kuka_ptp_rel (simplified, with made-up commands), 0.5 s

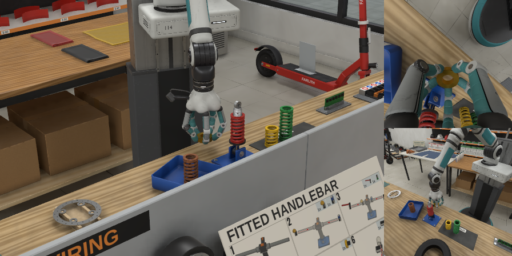R joints 7 47 98 0 34 -105, 607 -69 52, 0 0 -100, -13 99 0, 39, tips 0 -27 146, 25 -9 146, 16 23 145, -16 24 146, -27 -9 146. Torso joints 818. Camera 2231 -593 878, -87 26 -42, 30 95 -2

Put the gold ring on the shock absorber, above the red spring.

PTP_REL {A1 0.06, A2 -9.15, A3 1.63, A4 0.26, A5 7.71, A6 -19.72}
GRIP(24.8)
